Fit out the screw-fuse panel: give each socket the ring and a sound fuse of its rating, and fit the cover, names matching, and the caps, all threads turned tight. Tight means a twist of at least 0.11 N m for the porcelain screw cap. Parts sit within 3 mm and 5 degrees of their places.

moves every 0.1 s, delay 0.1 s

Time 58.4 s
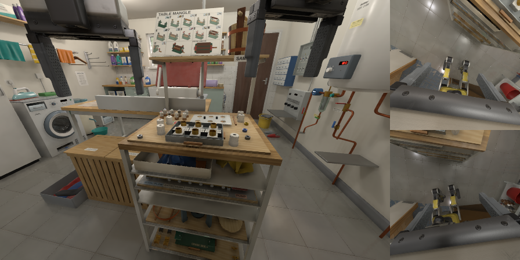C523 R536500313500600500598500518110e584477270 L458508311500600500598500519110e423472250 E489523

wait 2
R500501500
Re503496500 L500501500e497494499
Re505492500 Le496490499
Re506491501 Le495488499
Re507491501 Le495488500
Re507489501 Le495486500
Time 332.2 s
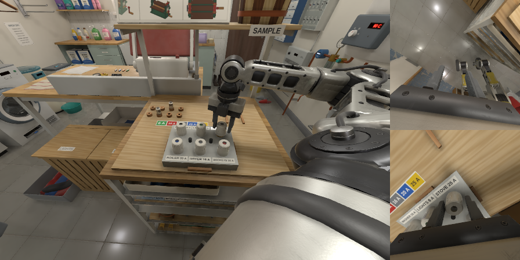C541 R524582347500600500588500452048e591532322 L409568262500600500593500537051e382511195 E460541

R500500500500443500500
R499500500500442500500
R499500500500442500500
R500500500500442500500
R500501500500442500500
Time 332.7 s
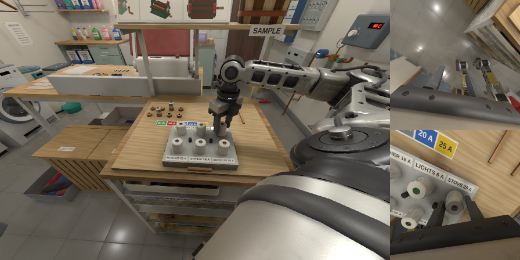C541 R523582347500600500575500566048e591532322 L409568262500600500593500537051e382511195 E460541

R500500500500442500500
R500500500500442500500
R500500500500442500500
R500500500500443500500
R500500500500443500500
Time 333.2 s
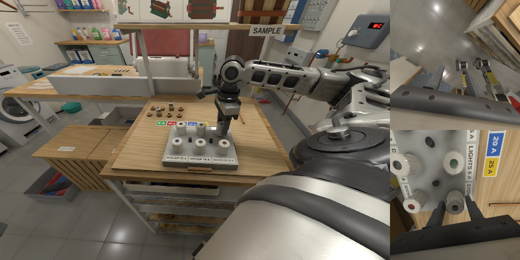C541 R523582347500600500475500597048e591532322 L409568262500600500593500537051e382511195 E460541

R500501500500442500500
R499501500500442500500
R499500500500442500500
R500500500500442500500
R500500500500442500500
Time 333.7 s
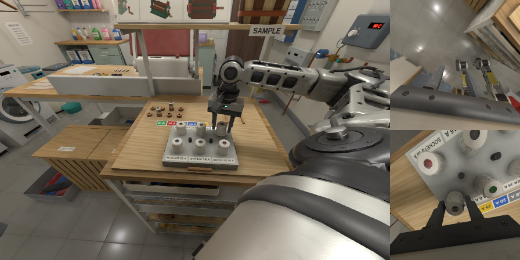C541 R523583347500600500402500521048e591533322 L409568262500600500593500537051e382511195 E460541

R500500500500442500500
R500500500500442500500
R500500500500443500500
R500500500500452500483
R500500500500474500500
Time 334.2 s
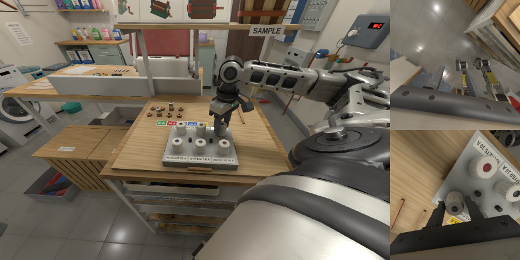C541 R523583347500600500436500423047e590533322 L409568262500600500593500537051e382511195 E460541

hold
R500500500500499500500
R500500500500509500500
R500500500500532500500
R500500500500551500500
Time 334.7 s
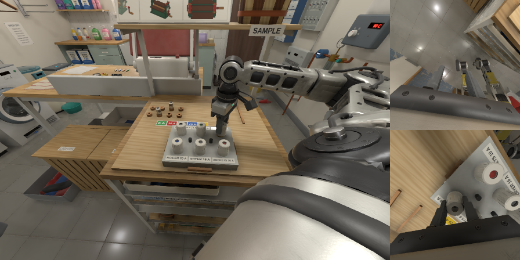C541 R523583347501600500437500422036e590533322 L409568262500600500593500537051e382511195 E460541

R500500500500557500500
R500500500500558500500
R500500500500558500500
R500500500500558500500
R500500500500558500500
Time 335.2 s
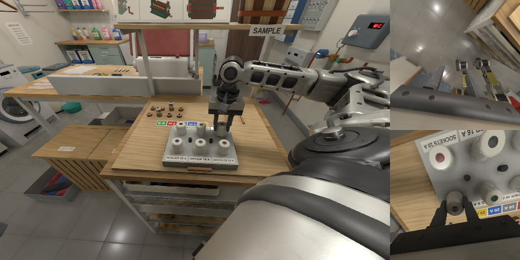C541 R523583347500600499402500519036e590533322 L409568262500600500593500537051e382511195 E460541

R500500500500558500500
R500500500500558500500
R500500500500557500500
R500500500500557500500
R500500500500558500500
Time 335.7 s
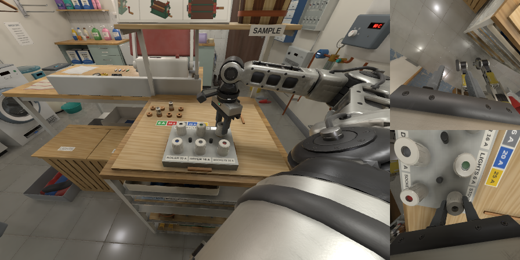C541 R523583347499600500473500596036e591533322 L409568262500600500593500537051e382511195 E460541

R501500500500558500500
R501500500500558500500
R501500499500558500500
R500500499500558500500
R500500499500558500500
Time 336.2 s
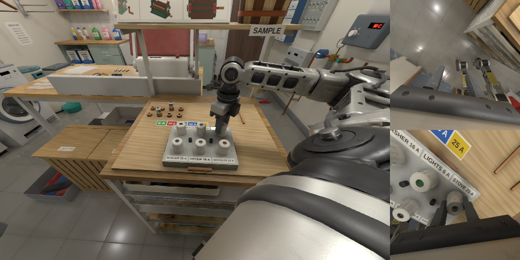C541 R523583347499600500574500567036e591533322 L409568262500600500593500537051e382511195 E460541

R500500499500558500500
R501500499500558500500
R500500499500558500500
R500500499500558500500
R500500499500557500500
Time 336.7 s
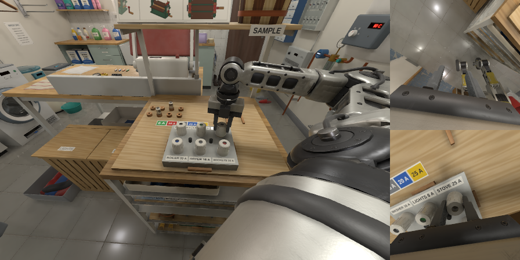C541 R523583347500600501593500463036e591533322 L409568262500600500593500537051e382511195 E460541

R500500499500557500500
R500500499500558500500
R500500499500558500500
R500500499500549500500
R500500499500526500500
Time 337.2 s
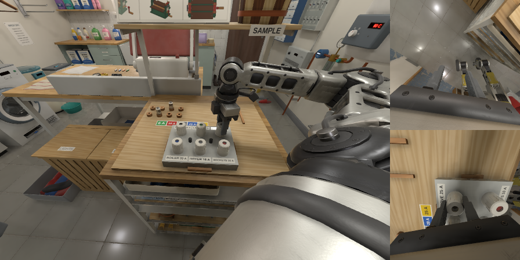C541 R523583347501600500520500402036e590534322 L409568262500600500593500537051e382511195 E460541

hold
R500500499500501500500
hold
hold
R500500499500499500512
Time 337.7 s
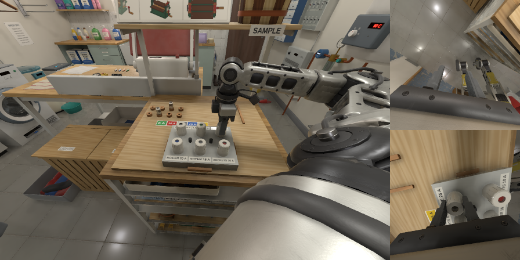C541 R523583347501600500496500400036e590534322 L409568262500600500593500537051e382511195 E460541

hold
R500500500
hold
R500500501500491500500
R500500500500468500500
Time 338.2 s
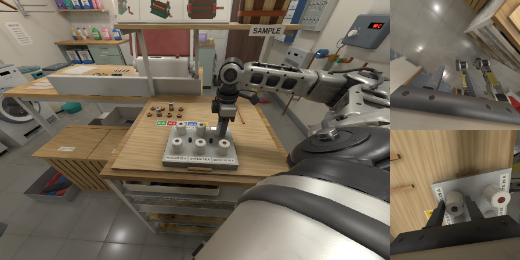C541 R523584347501600500499500400048e591534322 L409568262500600500593500537051e382511195 E460541

R500500500500450500500
R500499500500443500500
R500499500500442500500
R500500500500442500500
R500500500499442500500
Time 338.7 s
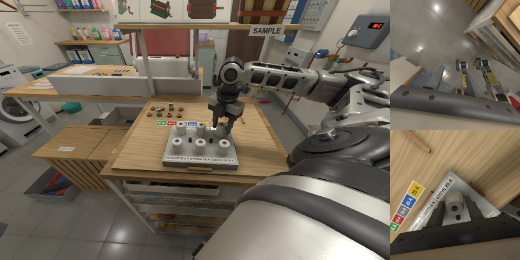C541 R523583347500600501582500442048e591533322 L409568262500600500593500537051e382511195 E460541

R500500500499442500500
R500500500500442500500
R500500500500442500500
R500500500500442500500
R500500500500442500500
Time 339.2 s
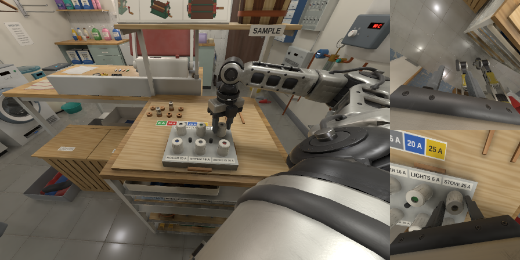C541 R523583347500600500588500548048e591533322 L409568262500600500593500537051e382511195 E460541

R500500500500442500500
R500500500500443500500
R500500500500443500500
R500500500500442500500
R500500500500442500500
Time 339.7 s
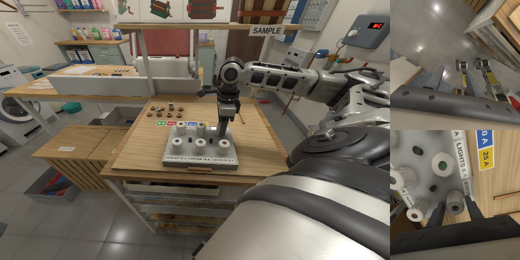C541 R523583347500600500497500600048e591534322 L409568262500600500593500537051e382511195 E460541

R500500500501442500500
R500500500501442500500
R501499500500442500500
R500500500500442500500
R500500500500442500500
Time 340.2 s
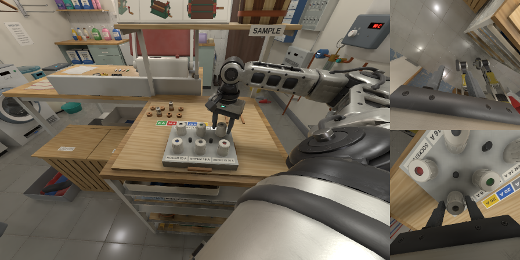C541 R523583347500600500409500542048e591533322 L409568262500600500593500537051e382511195 E460541

R500500500500442500500
R500500500500442500500
R500499500500442500500
R500499500500442500500
R500500500500452500483
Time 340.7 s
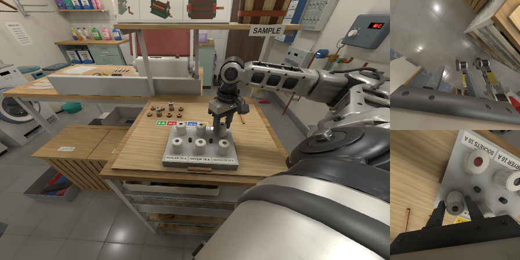C541 R523583347500600500422500437048e591534322 L409568262500600500593500537051e382511195 E460541

R500500500500474500500
hold
hold
R500500500500509500494
R500500500500532500500
